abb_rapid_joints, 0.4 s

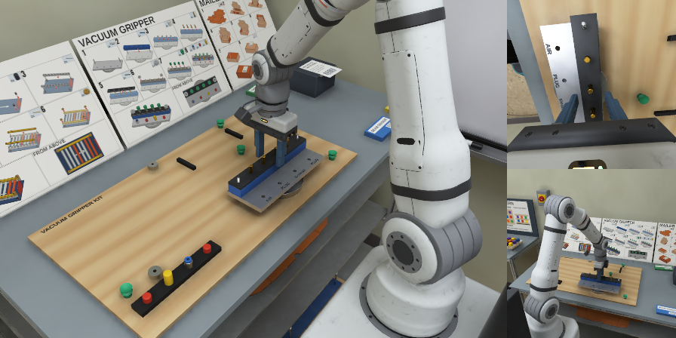R joints 18 18 121 0 41 72, 469 -137 78, 0 0 -100, 100 0 0, 48. Torso joints 435. Base. Camera -35 549 680, 50 -62 -60, -78 -63 1
MoveAbsJ [18.5,17.9,120.9,-0.3,41.2,71.9], vmax, fine, tool0;
g_MoveTo 48.3;
Set_torso [435.3];
Set_base [0.0,0.0,0.0];

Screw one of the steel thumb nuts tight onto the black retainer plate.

MoveAbsJ [18.2,15.1,119.4,-0.3,45.5,65.4], vmax, fine, tool0;
g_MoveTo 42.3;
Set_base [0.1,0.0,0.0];
